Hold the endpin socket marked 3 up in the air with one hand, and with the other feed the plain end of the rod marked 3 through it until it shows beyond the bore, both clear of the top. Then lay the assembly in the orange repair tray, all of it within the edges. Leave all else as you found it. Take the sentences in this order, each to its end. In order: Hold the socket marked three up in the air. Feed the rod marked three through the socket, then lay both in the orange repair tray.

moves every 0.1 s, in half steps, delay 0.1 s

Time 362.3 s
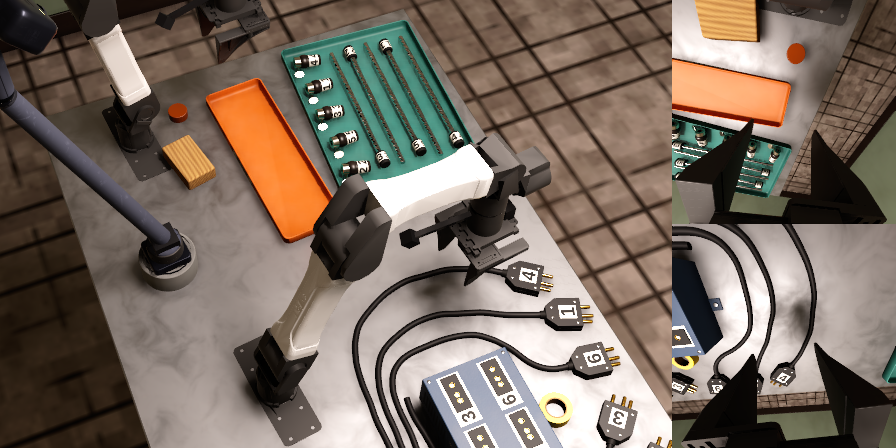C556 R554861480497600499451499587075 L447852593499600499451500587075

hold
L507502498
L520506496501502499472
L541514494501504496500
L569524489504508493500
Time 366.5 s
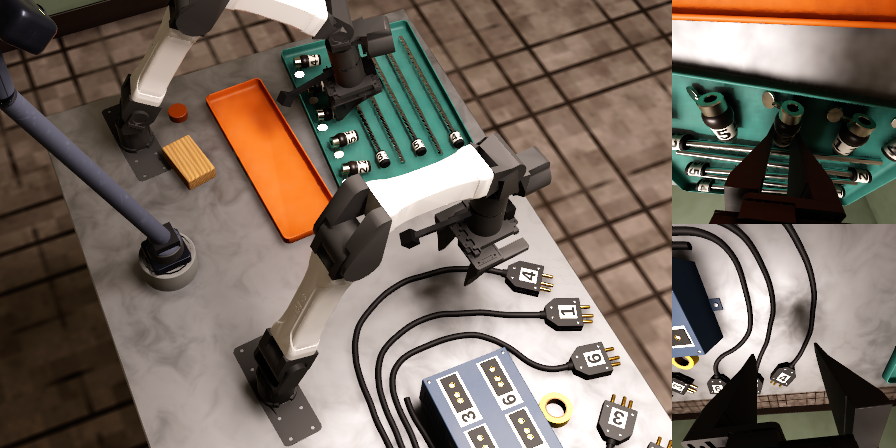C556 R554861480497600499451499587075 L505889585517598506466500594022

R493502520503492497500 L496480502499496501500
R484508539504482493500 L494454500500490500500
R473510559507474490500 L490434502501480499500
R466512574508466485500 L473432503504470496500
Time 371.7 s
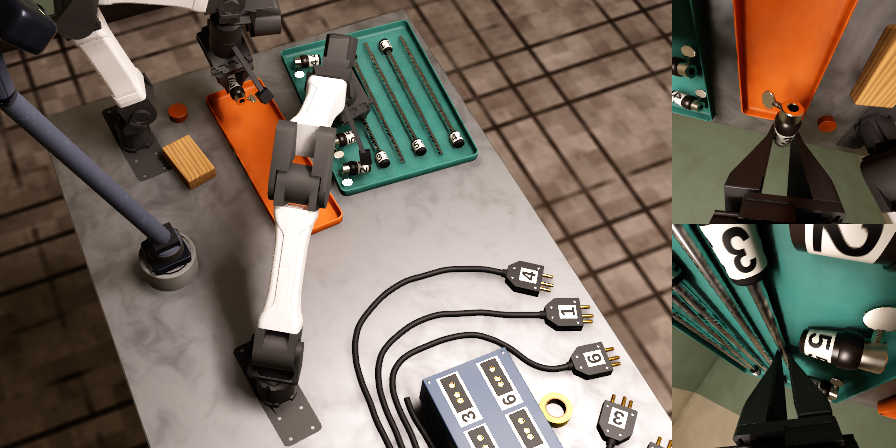C556 R519888581517582555414539468009 L455869584485595527413500451022

R502440518511500497500
R504416520514500496500
R501404514
R490402491515496495500
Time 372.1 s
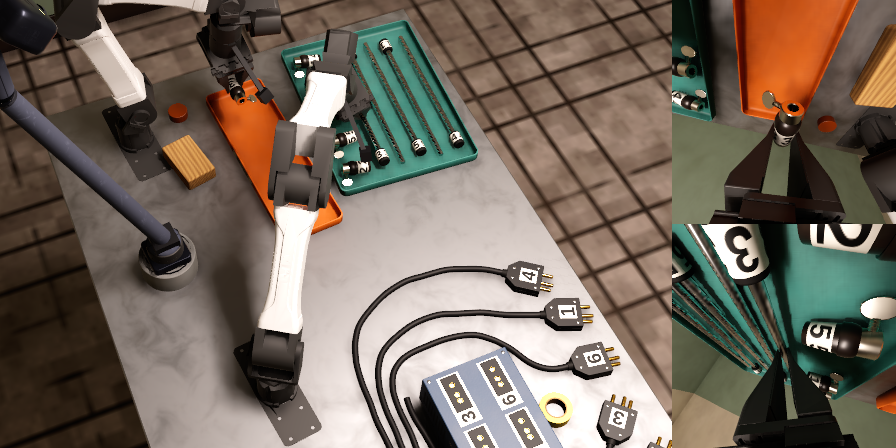C556 R518883580517583554414538467009 L455869584485595527413500451022

R478406467518494495500
R470418438518492495500
R466436421517492493500
R466456410514490494500
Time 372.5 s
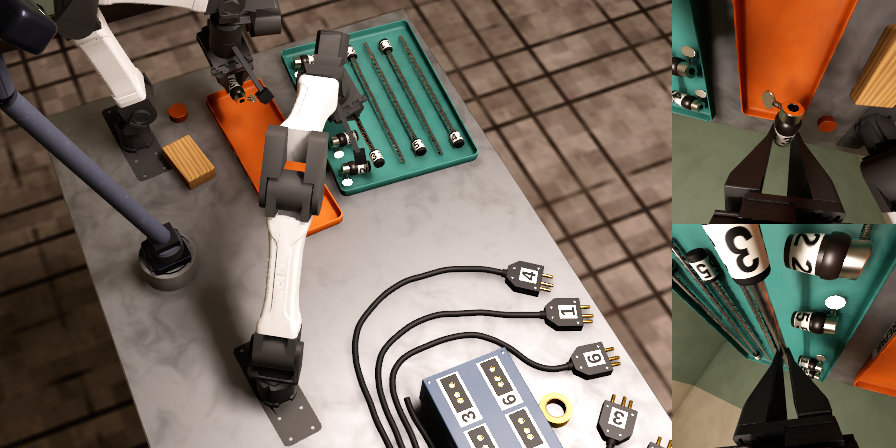C556 R513873568516580558416542466009 L455869584485595527413500451022

R462470404511490494500
R462472404511492494500
R461466409511492494500
R460462410514492494500
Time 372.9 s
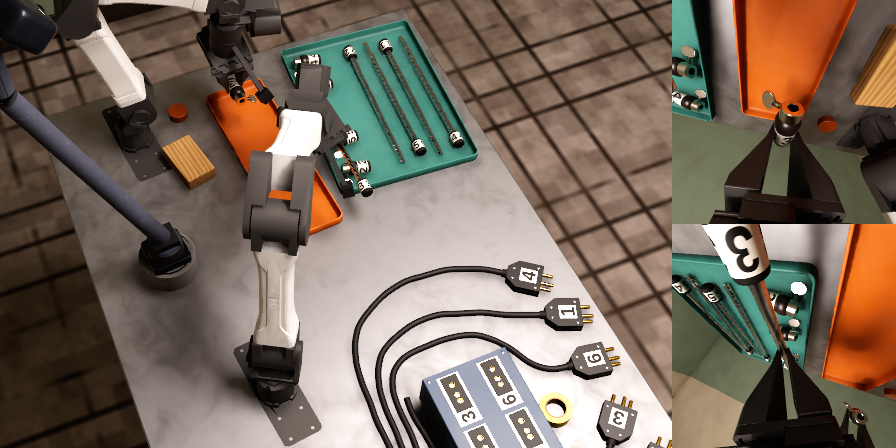C556 R505872548514579560419543461009 L455869584485595527413500451022

R457462413514492494500
R448466423512494495500
R439470442
R439476464
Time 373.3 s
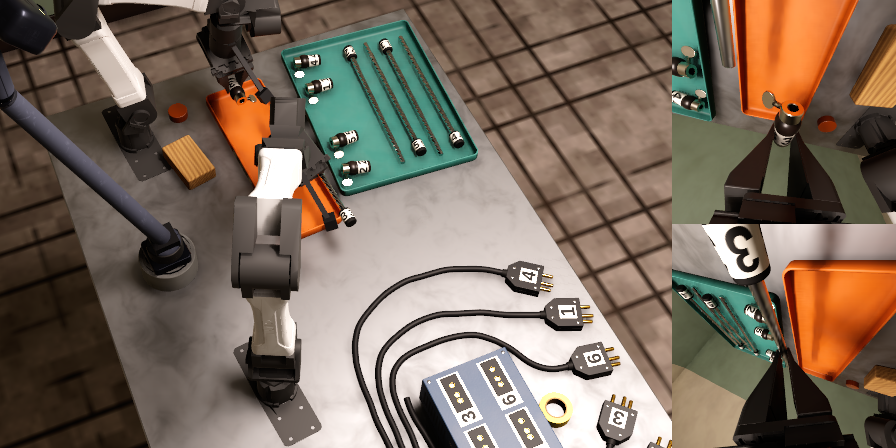C556 R495869531512578562421546458009 L455869584485595527413500451022

R445478480
R460480494508502500500
R475480504
R488480511
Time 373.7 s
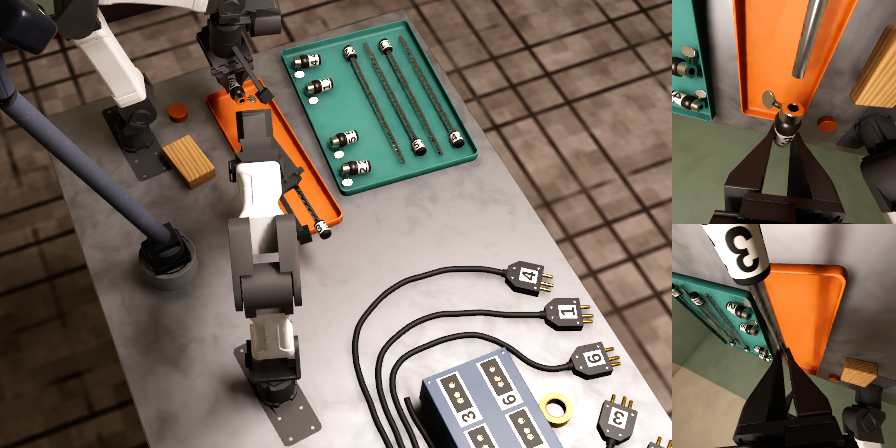C556 R486869527512578561422545458009 L455869584485595527413500451022

hold
hold
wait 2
R496476523511502499500
R492474533
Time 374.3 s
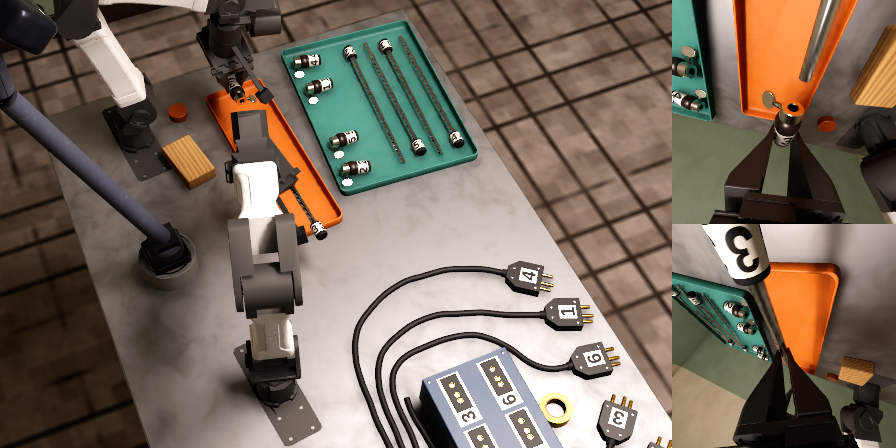C556 R486869527512578561421545458009 L455869584485595527413500451022

R489470539511504499500
R491470540
R492470533
R494474527
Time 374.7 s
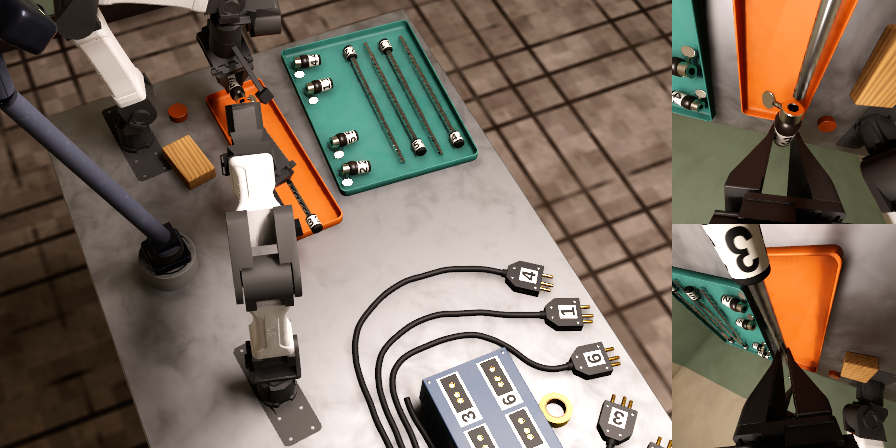C556 R484867530513578561421545459009 L455869584485595527413500451022

hold
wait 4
R500478521
R498476523
R498476523510504501500
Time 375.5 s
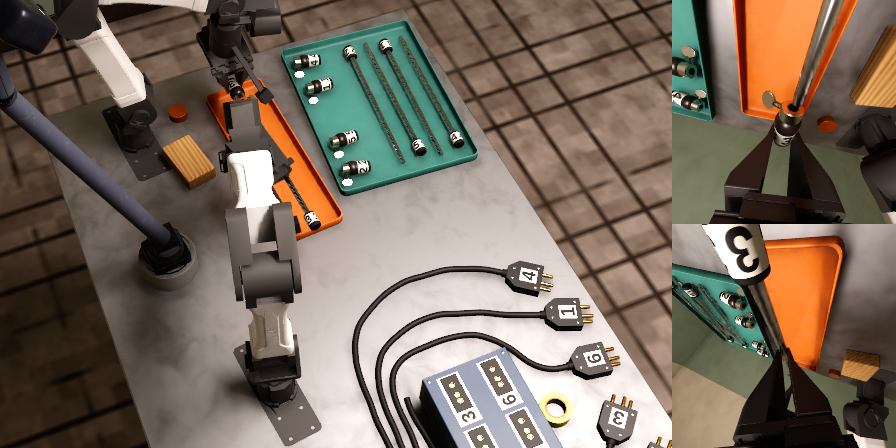C556 R483867531513578562421545459009 L455869584485595527413500451022

R500476521
R498478523
R496478526
R499480528510502498500
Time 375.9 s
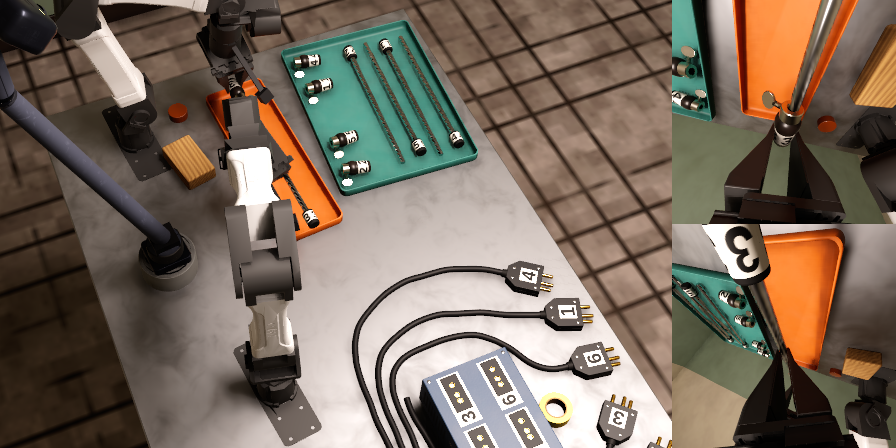C556 R483867532513578561420545459009 L455869584485595527413500451022

R496480531
R495478533
R495480533
hold
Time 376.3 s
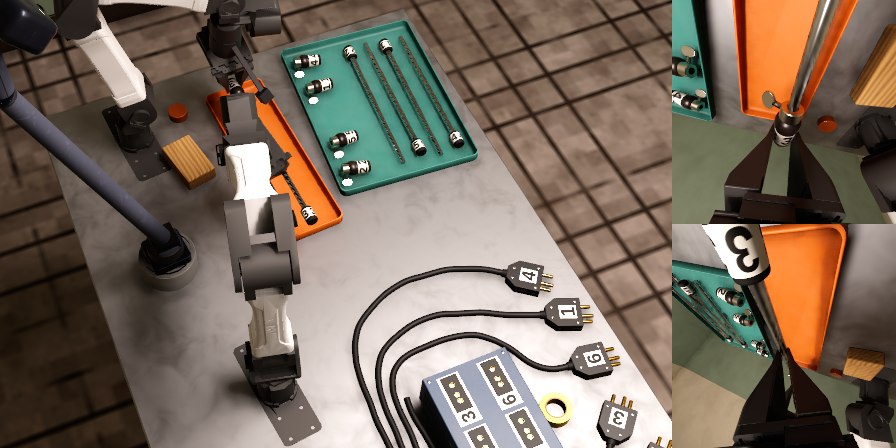C556 R482867534513578561421545459009 L455869584485595527413500451022

R501480523511504499500
hold
hold
R498478526
R496480534
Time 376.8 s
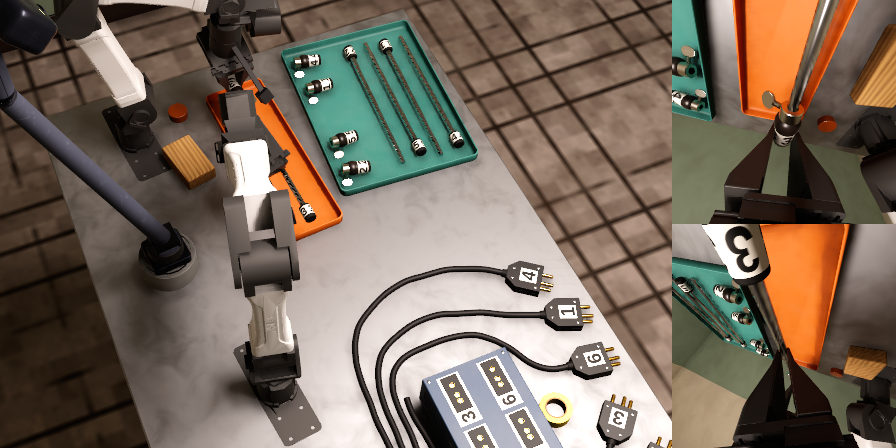C556 R481867535513578561420545459009 L455869584485595527413500451022

R491478546
R489478552
R483478560
R481478563
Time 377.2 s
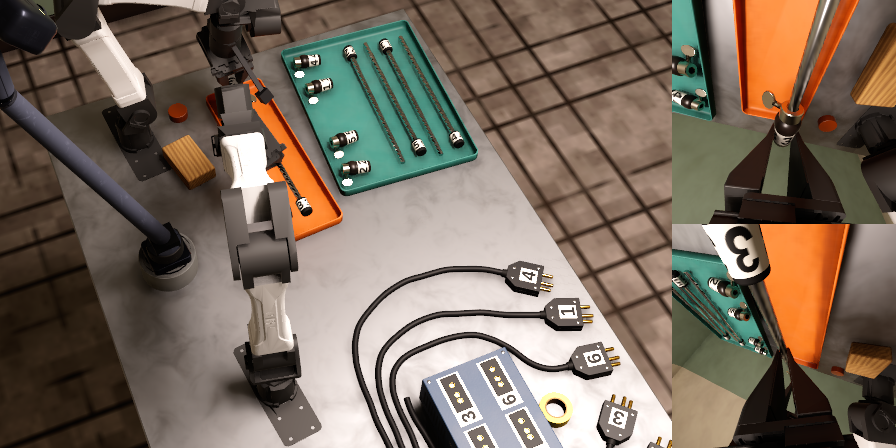C556 R479867540513578561420545459009 L455869585485595528413501451022

R481478563
R482478559510502501500
R487480550
R491480540
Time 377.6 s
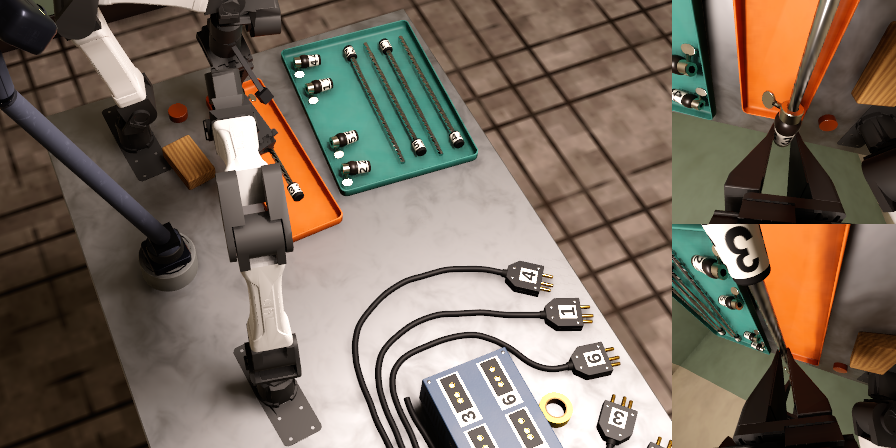C556 R475867548513578561421545459009 L455869585485595528413501451022

R497480530511504499500
hold
hold
R502480518
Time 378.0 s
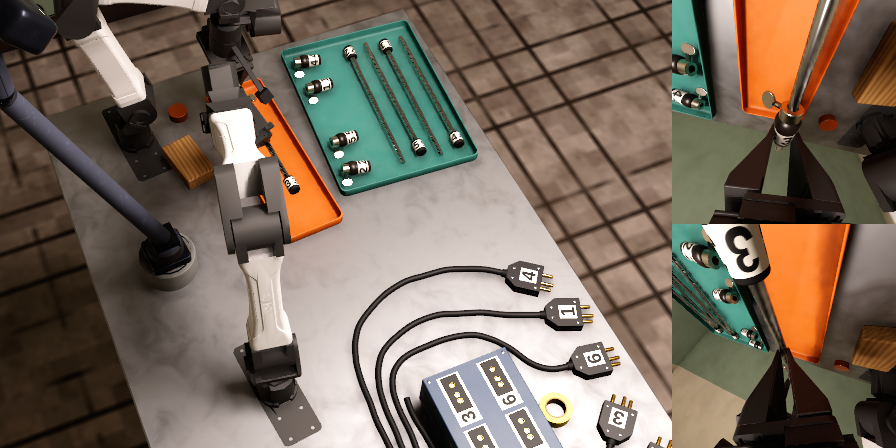C556 R474867550513578561420545459009 L455869585485595528413501451022

R502482518
R505490518510502501500 L500506497
R507502517 L503514500500500500500
R508518518510500501500 L504530498
R509532517 L504546501501498501500
R508542515 L504558498
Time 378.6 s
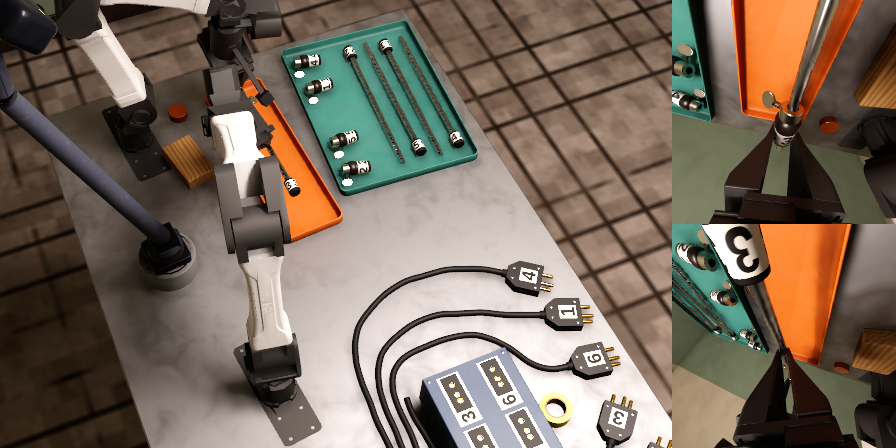C556 R475871550512578562420545459009 L455872585485594529413501451022

R508544515510500501500 L504562498
R507538517 L503556497
R504532517 L501548499
R502524513508500500500 L499536499501500501500
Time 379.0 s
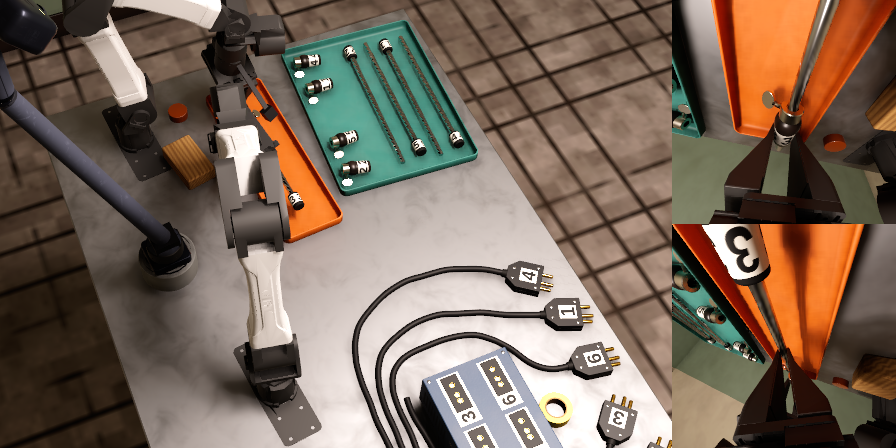C556 R476882550511578562420544459009 L456883585484594529413501450022

R503522508506500500500 L497528497
R502518504503500500500 L499518499
R501516501501498499500 L499512499
R504510501
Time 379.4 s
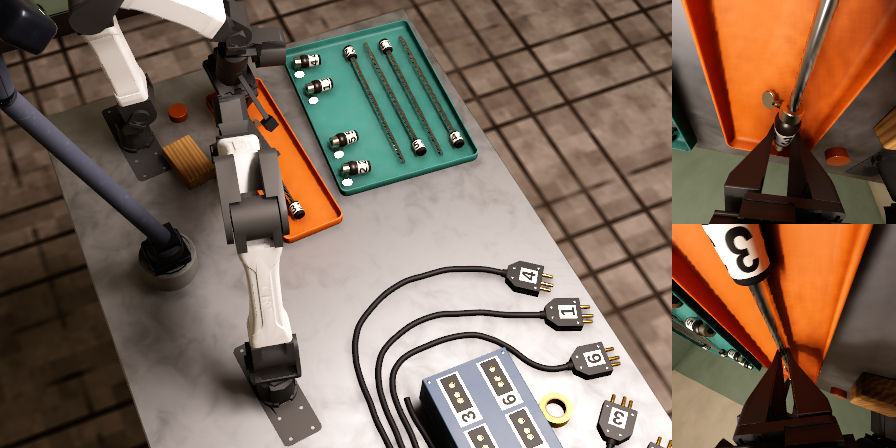C556 R476887550511578562420544459009 L456888585484594529413501450022

hold
hold
R503508500500500500516 L500504500500500500520
R500506500 L500502500
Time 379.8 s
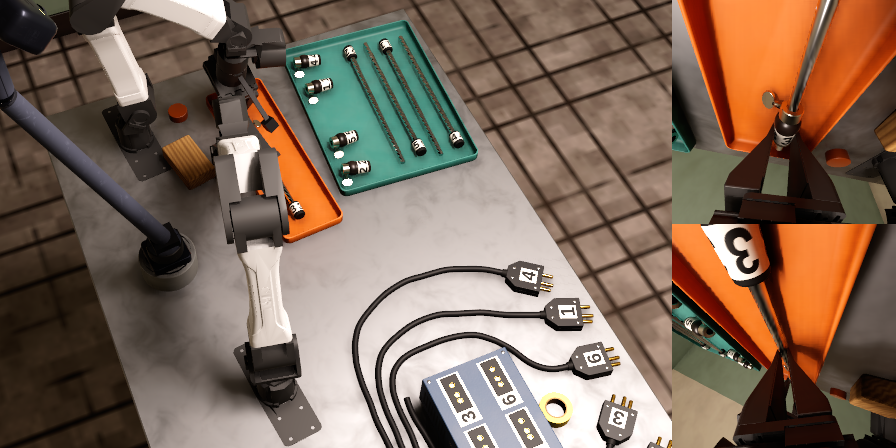C556 R476887550511577562420544459017 L456888585484594529413501450033

R500502500 L499500499
R500496500 L499496499
R496488496 L499488501
R494476492 L497474503
R491452483 L496454510501500499500
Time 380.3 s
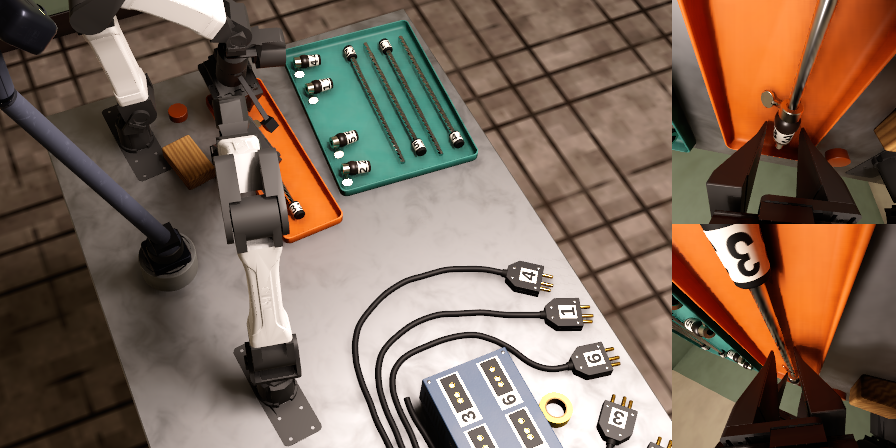C556 R475886549511578561421544458025 L455887585483594529413500450042

R492432476 L494438519
R501418469 L487428532
R512416465503500500540 L481426539500500500533
R517424467501500499540 L478428539
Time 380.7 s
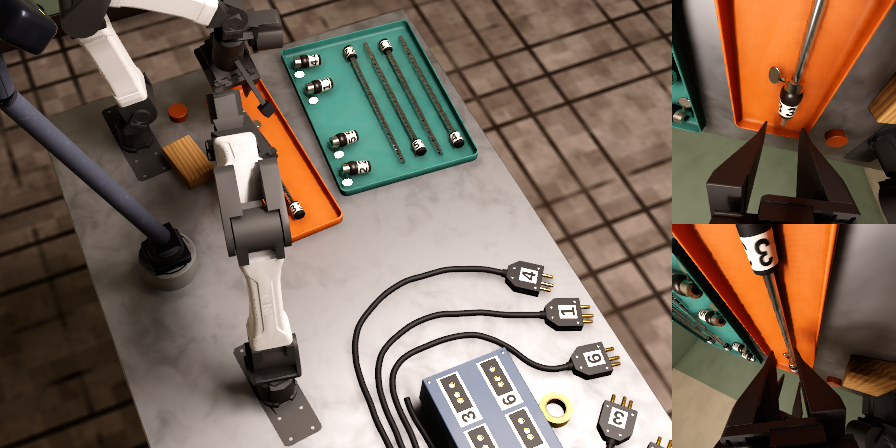C556 R475875544511578562421544458027 L454876589484594530414501450042

R518438471500500500537 L483438533
R517456478 L489452525
R513468485 L492468517
L496482510
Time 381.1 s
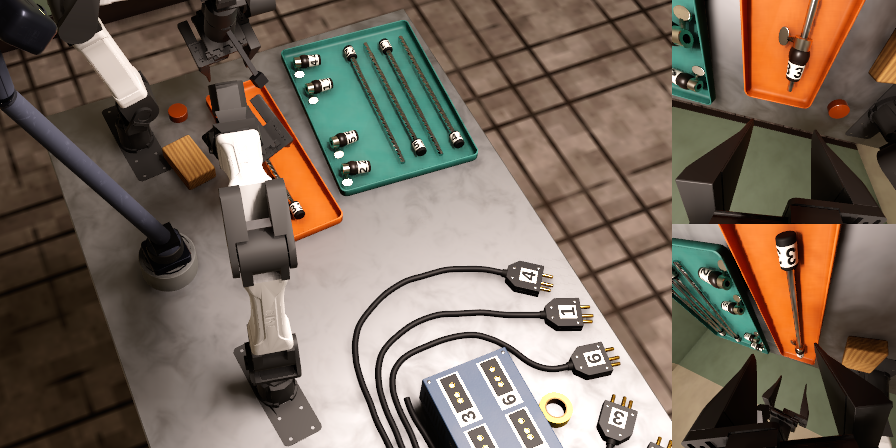C556 R478865539511578562421544458075 L451866594484594529414501450075

R501488499
hold
hold
L499496501
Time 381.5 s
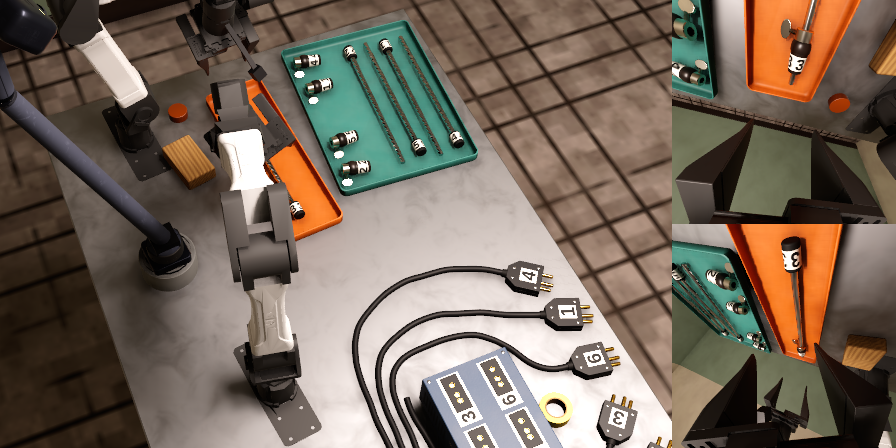C556 R478864539511578562421544458075 L451865595484594529414501450075

hold
hold
hold
hold
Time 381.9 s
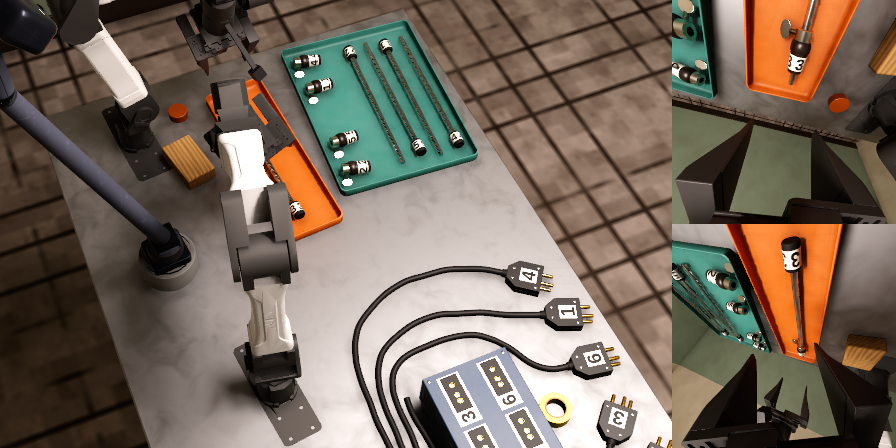C556 R478864539511578562421544458075 L451865595484594529414500450075

hold
hold
hold
hold
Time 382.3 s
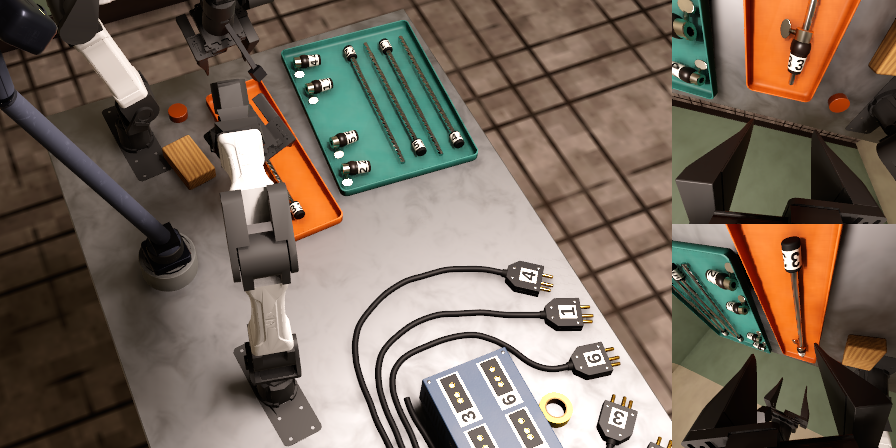C556 R478864539511578562421544458075 L451865595484594529414501450075

hold
hold
hold
hold
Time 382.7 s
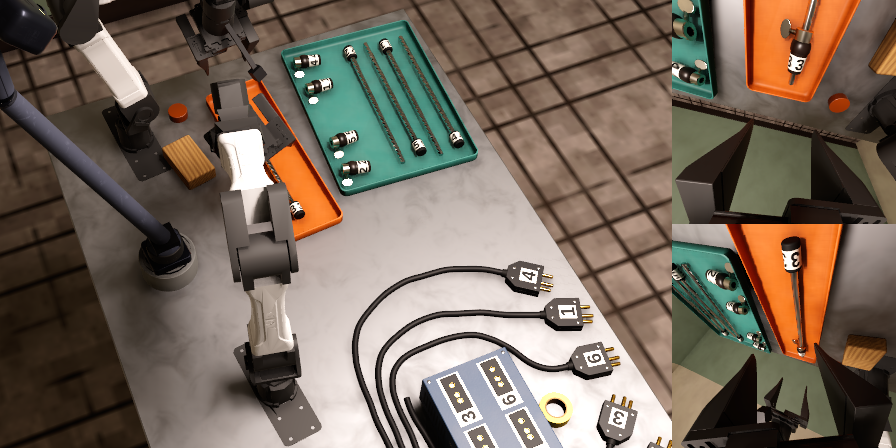C556 R478864539511578562421544458075 L451865595484594529414501450075

done
